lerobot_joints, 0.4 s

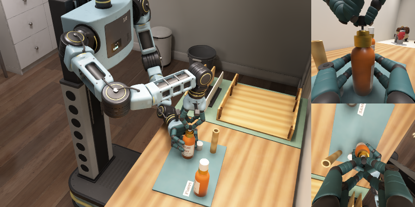R joints 69 30 -73 88 -106 100 30, 492 -125 166, -7 -4 -100, -90 -42 8, 6, tips 19 -9 129, 19 13 130, -19 4 130, -19 -4 130. L joints 13 2 -56 68 -138 -18 -118, 497 -144 73, 74 -67 0, -67 -74 0, 41, tips 19 28 131, 19 -29 131, -19 -29 130, -19 28 131. Torso joints 697. Base. Camera 770 -1023 953, -35 72 -60, 90 43 0
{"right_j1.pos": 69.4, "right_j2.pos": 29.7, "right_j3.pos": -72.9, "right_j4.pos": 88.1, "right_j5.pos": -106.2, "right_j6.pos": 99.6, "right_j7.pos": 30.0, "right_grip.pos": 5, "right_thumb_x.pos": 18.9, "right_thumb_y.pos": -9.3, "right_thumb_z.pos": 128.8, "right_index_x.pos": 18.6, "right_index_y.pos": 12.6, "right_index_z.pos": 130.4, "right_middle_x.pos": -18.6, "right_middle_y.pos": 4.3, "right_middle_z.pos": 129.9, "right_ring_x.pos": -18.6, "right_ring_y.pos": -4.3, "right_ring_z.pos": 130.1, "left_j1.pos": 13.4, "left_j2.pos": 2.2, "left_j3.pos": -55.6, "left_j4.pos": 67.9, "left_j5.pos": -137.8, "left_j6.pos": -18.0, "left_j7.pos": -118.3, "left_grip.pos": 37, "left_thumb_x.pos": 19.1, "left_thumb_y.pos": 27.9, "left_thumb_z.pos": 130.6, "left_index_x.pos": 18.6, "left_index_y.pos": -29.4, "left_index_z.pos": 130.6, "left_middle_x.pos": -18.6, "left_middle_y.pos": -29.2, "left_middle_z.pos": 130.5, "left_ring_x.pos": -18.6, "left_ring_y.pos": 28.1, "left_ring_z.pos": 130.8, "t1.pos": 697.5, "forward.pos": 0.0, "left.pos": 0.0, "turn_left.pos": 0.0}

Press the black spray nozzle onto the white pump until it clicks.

{"right_j1.pos": 66.7, "right_j2.pos": 28.6, "right_j3.pos": -69.7, "right_j4.pos": 83.4, "right_j5.pos": -106.8, "right_j6.pos": 98.3, "right_j7.pos": 60.5, "right_grip.pos": 0, "right_thumb_x.pos": 18.3, "right_thumb_y.pos": 24.7, "right_thumb_z.pos": 103.3, "right_index_x.pos": 18.6, "right_index_y.pos": -37.5, "right_index_z.pos": 78.4, "right_middle_x.pos": -18.6, "right_middle_y.pos": -39.5, "right_middle_z.pos": 78.1, "right_ring_x.pos": -18.6, "right_ring_y.pos": 40.2, "right_ring_z.pos": 76.9, "left_j1.pos": 13.5, "left_j2.pos": 2.1, "left_j3.pos": -55.5, "left_j4.pos": 67.9, "left_j5.pos": -137.8, "left_j6.pos": -17.9, "left_j7.pos": -118.2, "left_grip.pos": 24, "left_thumb_x.pos": 18.7, "left_thumb_y.pos": 6.6, "left_thumb_z.pos": 124.2, "left_index_x.pos": 17.6, "left_index_y.pos": 5.7, "left_index_z.pos": 116.6, "left_middle_x.pos": -19.6, "left_middle_y.pos": 5.8, "left_middle_z.pos": 116.4, "left_ring_x.pos": -19.6, "left_ring_y.pos": -6.9, "left_ring_z.pos": 115.8, "t1.pos": 696.9, "forward.pos": 0.0, "left.pos": 0.0, "turn_left.pos": 0.0}
